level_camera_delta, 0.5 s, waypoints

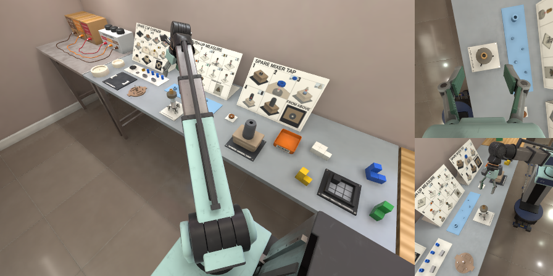R -182 452 850, -33 88 33, 69 -1 72, 70. Camera 742, 0 75 66, 100 0 0

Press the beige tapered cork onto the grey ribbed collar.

done
